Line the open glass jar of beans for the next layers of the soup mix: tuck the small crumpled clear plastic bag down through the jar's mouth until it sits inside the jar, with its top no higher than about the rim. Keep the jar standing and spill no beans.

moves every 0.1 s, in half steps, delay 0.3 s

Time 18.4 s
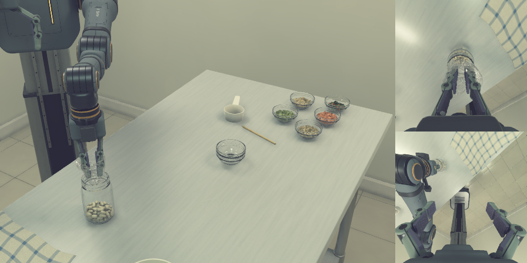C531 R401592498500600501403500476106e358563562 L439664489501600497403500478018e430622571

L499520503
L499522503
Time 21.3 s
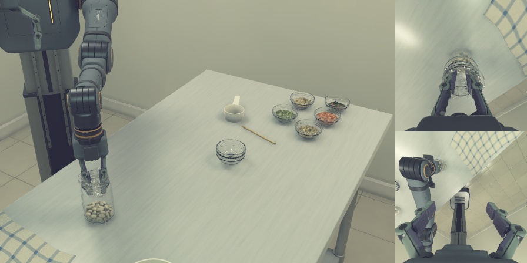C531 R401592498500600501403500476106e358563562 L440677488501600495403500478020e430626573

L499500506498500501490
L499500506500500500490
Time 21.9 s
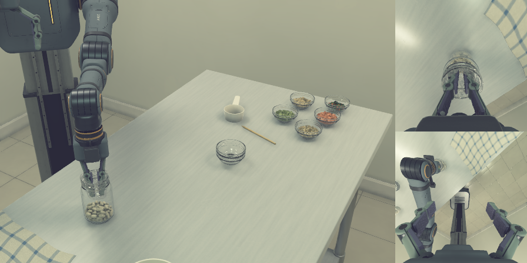C531 R401592498500600501403500476106e358563562 L440678488501600494403500478009e430626573

hold
hold
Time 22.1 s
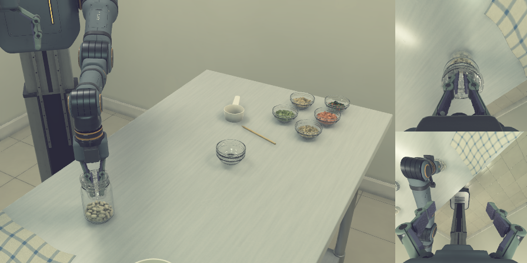C531 R401592498500600501403500476106e358563562 L440678488501600495403500478009e430626573

hold
L499492506
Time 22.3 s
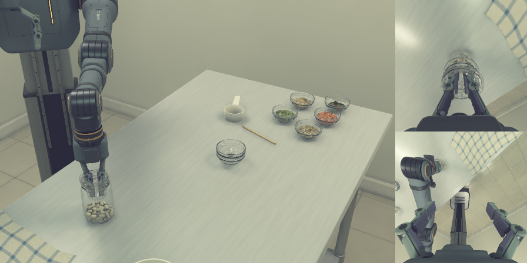C531 R401592498500600501403500476106e358563562 L440678488501600495403500478009e430626573

L499486506
L499480506
L499478506
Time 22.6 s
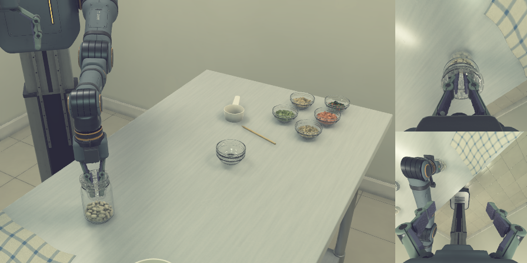C531 R401592498500600501403500476106e358563562 L440678488501600495403500478009e430626573

L498478504
L498478504500500500503
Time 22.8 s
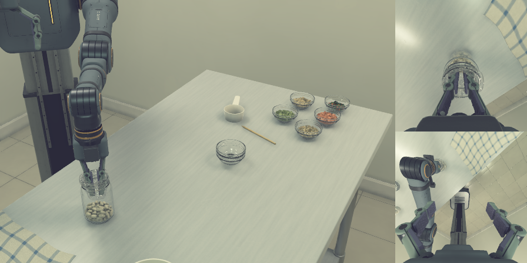C531 R401592498500600501403500476106e358563562 L440677488501600494403500478009e430626573

hold
hold
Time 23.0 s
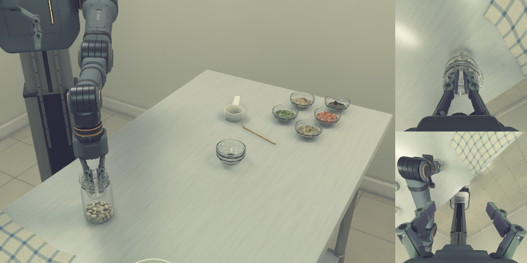C531 R401592498500600501403500476106e358563562 L440675488501600495403500478009e430625573

hold
hold
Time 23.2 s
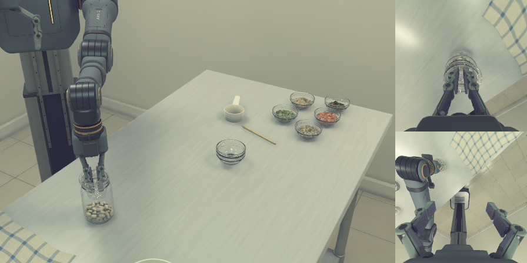C531 R401592498500600501403500476106e358563562 L440674488501600495403500478009e430625573

hold
hold
L499496506500500500508
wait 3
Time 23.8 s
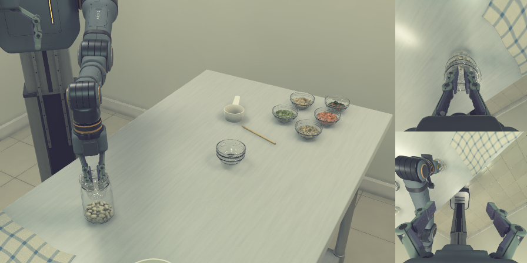C531 R401592498500600501403500476106e358563562 L440673488501600495403500478012e430625572

L498500504
L498502504
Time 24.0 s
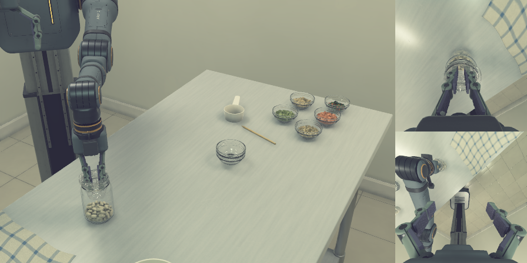C531 R401592498500600501403500476106e358563562 L440673488501600495403500478017e430625572

L498502504
L499502506
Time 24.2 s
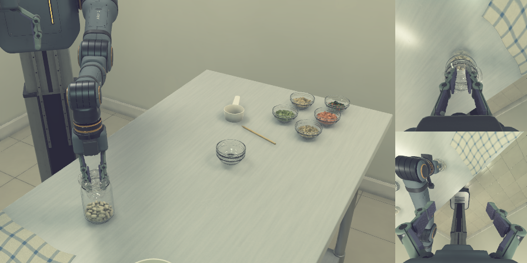C531 R401592498500600501403500476106e358563562 L440673488501600495403500478020e430625572

L499502506498500501490
L499502506500500500490
